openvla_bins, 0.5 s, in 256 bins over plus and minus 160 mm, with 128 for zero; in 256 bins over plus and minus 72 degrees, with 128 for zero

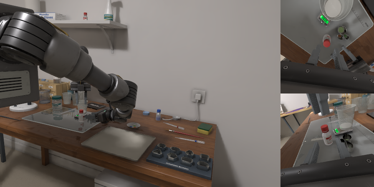R -294 131 1123, -91 7 40, 38 -18 91, 46. L -351 51 1131, -6 97 23, 98 1 20, 36. Base. Camera 1209, 6 -97 -22

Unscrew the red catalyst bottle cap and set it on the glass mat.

91 131 143 128 128 128 107 126 160 135 128 132 129 82 128 128 128
